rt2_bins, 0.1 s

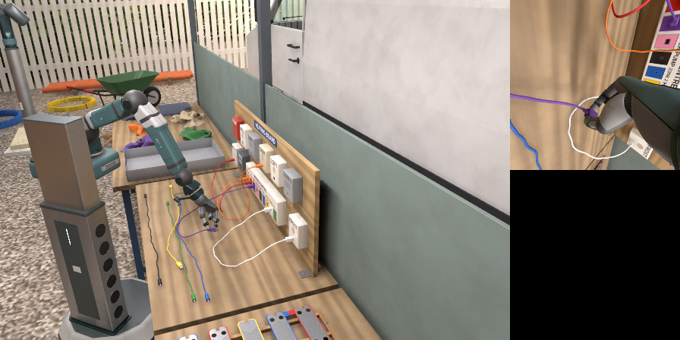R 14 -628 69, -61 -42 -68, 78 -48 -40, 6, tips 15 33 123, 15 62 124, 7 45 63. Base. Camera -1245 -1406 964, 83 38 -40, 40 -92 -4

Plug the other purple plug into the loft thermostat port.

0 139 132 123 131 133 140 255 128 128 128 128 127 128 128 128 128 128 128 128
